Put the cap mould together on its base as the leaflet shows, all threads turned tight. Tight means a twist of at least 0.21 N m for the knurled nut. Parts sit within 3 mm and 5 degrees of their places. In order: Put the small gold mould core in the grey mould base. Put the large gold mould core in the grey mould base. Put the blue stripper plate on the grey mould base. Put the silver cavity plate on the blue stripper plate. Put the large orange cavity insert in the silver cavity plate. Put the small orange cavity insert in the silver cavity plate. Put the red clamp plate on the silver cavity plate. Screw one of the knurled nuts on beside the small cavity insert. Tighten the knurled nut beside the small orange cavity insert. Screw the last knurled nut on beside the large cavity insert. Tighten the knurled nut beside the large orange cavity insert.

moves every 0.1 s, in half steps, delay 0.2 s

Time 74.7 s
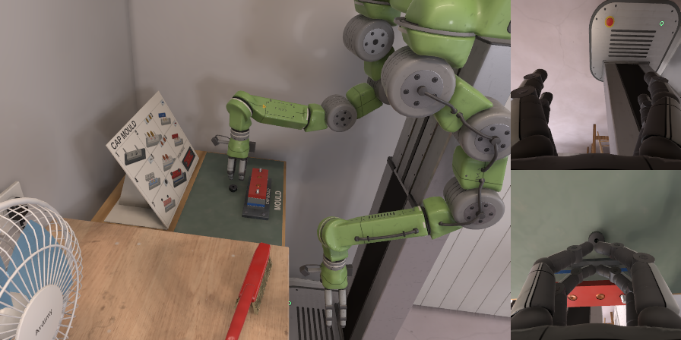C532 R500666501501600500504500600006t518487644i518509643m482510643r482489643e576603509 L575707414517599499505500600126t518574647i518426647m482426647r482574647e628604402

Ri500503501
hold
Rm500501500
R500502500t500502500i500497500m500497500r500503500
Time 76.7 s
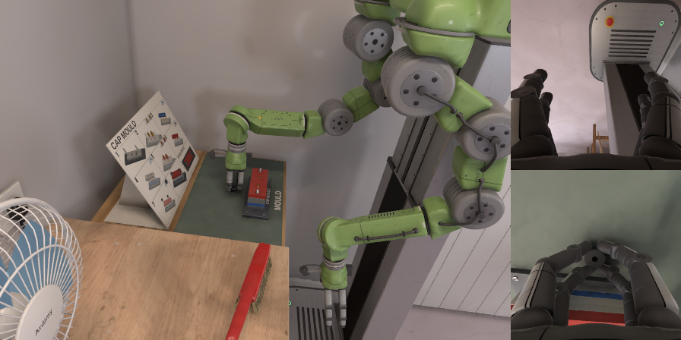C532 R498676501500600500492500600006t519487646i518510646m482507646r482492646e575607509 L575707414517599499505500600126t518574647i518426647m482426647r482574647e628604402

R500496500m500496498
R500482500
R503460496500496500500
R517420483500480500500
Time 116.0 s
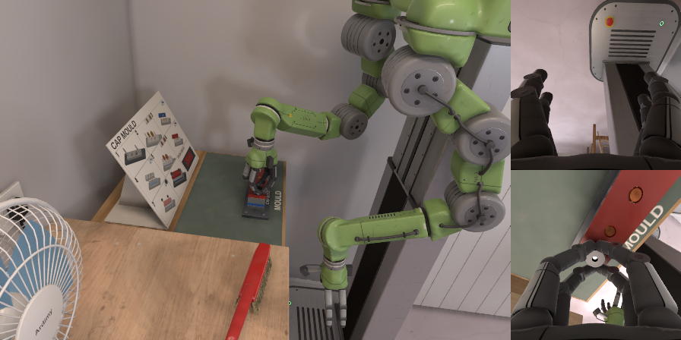C532 R518659477500600500593500538000t519493645i518507646m482506646r482493646e586610511 L575707414517599499505500600126t518574647i518426647m482426647r482574647e629606402

R497498504500620500500
R497498504500620500500
R499498504500622500500
R499498504500622500500
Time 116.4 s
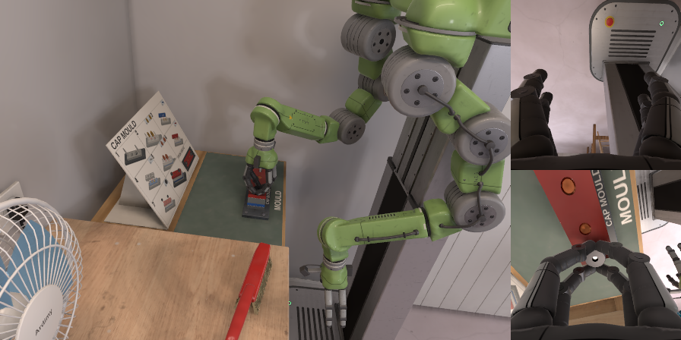C532 R518659477500600500588500452000t519493645i518507646m482507646r482493646e585615510 L575707414517599499505500600126t518574647i518426647m482426647r482574647e629606402

R499500504500622498500
R499498504500620498500
R499498504502620500500e496506499
R501498504502622500500e500498500
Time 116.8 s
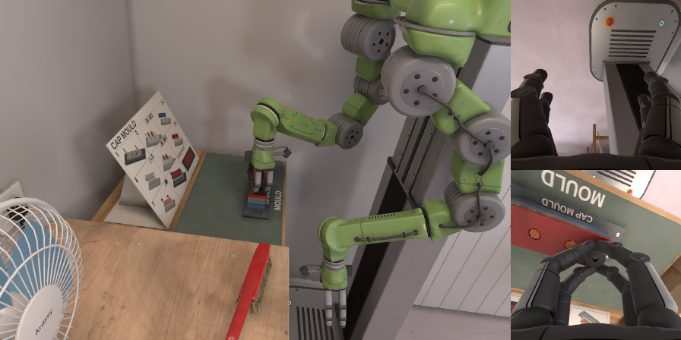C532 R518659477500600499518499402000t519493645i518507646m482506646r482494646e584619510 L575707414517599499505500600126t518574647i518426647m482426647r482574647e629606402

R501498504500622500500
R502498502500622500500e498502500
R502498502500622500500e500498500
R502498502500622500500
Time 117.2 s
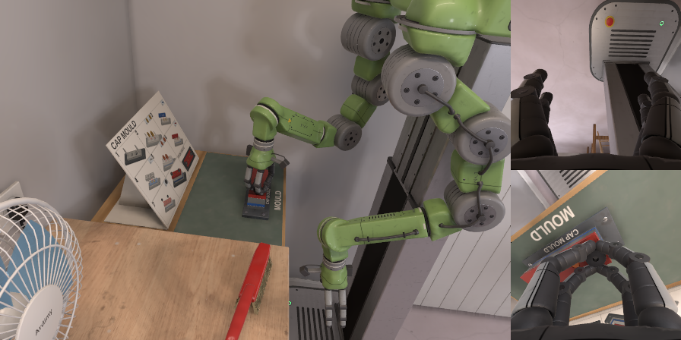C532 R518659477500600500435500424000t519493645i518507646m482506646r482495645e583620510 L575707414517599499505500600126t518574647i518426647m482426647r482574647e629605402

R502498502500616500500e498508500
R502498502500590500500
R502498500500562500500
R502498500500488500500
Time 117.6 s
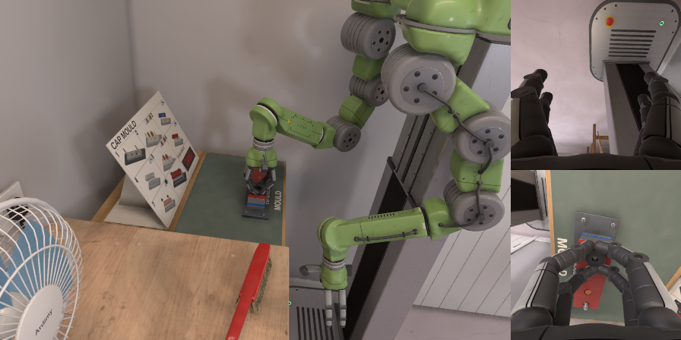C532 R518659477500600500400500500000t519491646i518505645m482507646r482498644e583621509 L575707414517599499505500600126t518574647i518426647m482426647r482574647e629605402

hold
hold
hold
hold
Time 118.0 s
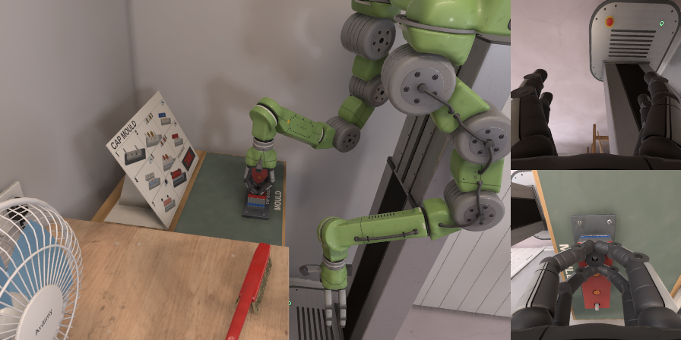C532 R518659477500600500400500508000t520492646i518505645m482506646r482497645e583621509 L575707414517599499505500600126t518574647i518426647m482426647r482574647e629605402

R504500501500514500500
R504500501500526500500
R504498501500522500500
hold
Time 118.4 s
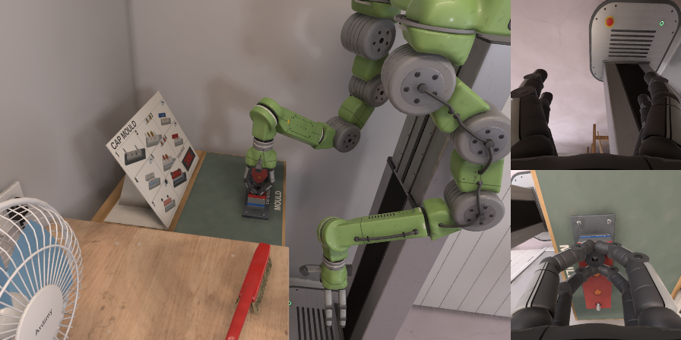C532 R518659477500600500401500514000t520492646i518505645m482507646r482498644e583621509 L575707414517599499505500600126t518574647i518426647m482426647r482574647e629605402

R504498501
hold
Ri500487494
R504496501t499505497i500493496m500489494r500503497
R504494501t499495500i500506500m500502498r500491501
R504490501t499489501i500514502m500510500r500483503
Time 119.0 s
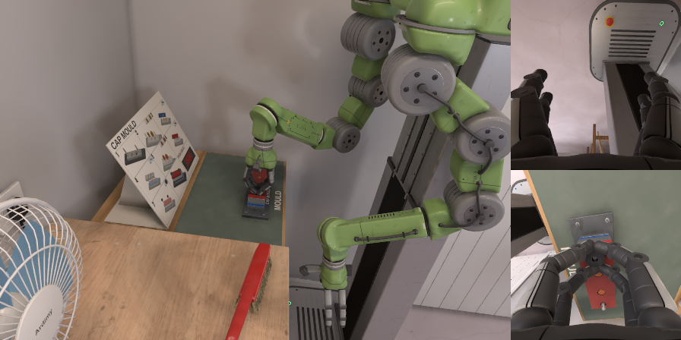C532 R518659478500600500402500520000t520492646i518505645m482509647r482498644e583622509 L575707414517599499505500600126t518574647i518426647m482426647r482574647e629605402

R504484503t499489501i500516502m500510500r500480503
R498470512500504500500t499491501i500515502r500480503
R485460528500504500500t499497500i500507500r500491501
R461454564500506500500i500501500r500499500
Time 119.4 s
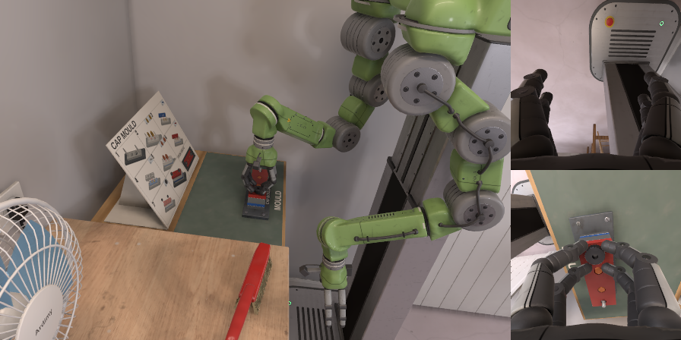C532 R518657478500600500402500521021t519481647i518517646m482517646r482483646e583621509 L575707414517599499505500600126t518574647i518426647m482426647r482574647e629605402

R439454599500510500500t500501500
R425452621500512500500t500501500
R421452631502512500500i500499500
R421452635502512500500r500501500
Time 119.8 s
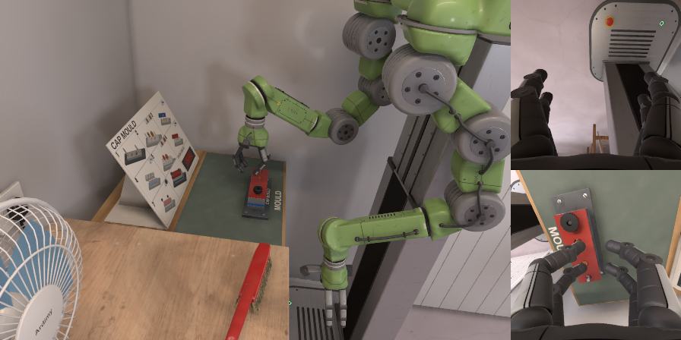C532 R508647493500600499404501526026t518479647i518521647m482520646r482479647e579614509 L575707414517599499505500600126t518574647i518426647m482426647r482574647e629605402

R421450633502512500500
R424450627502510502500
R432454616504510503500
R452466583
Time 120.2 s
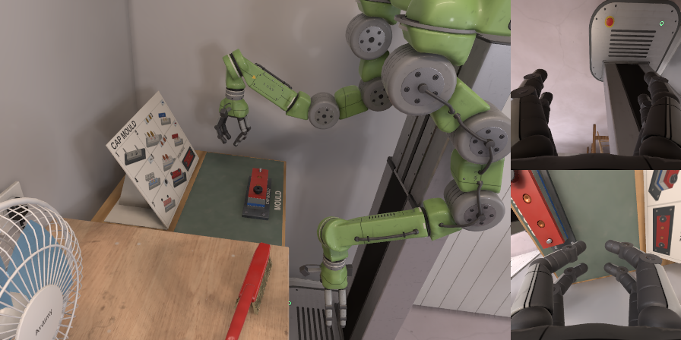C532 R492637521501600499406501535024t518480647i518520647m482520646r482480647e565603512 L575707414517599499505500600126t518574647i518426647m482426647r482574647e629605402

R472478548502504502500
R489488518
hold
R502498500502500500500
